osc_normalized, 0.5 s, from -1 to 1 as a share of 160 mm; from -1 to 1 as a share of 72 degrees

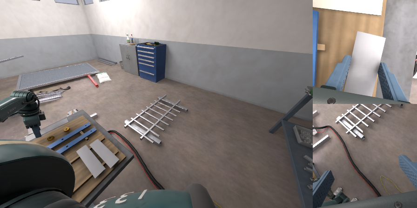R 348 -391 289, 53 48 -70, 64 -77 -5, 110. L 241 755 72, -24 12 -96, 44 90 0, 47. Base. Camera 111 28 540, 75 26 -61, 32 -95 0

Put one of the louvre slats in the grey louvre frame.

[0.000, 0.000, 0.000, 0.000, 0.000, 0.000, -1.00, 0.097, -0.213, 0.060, -0.030, -0.101, -0.217, 0.33, 0.000, 0.000, 0.000]
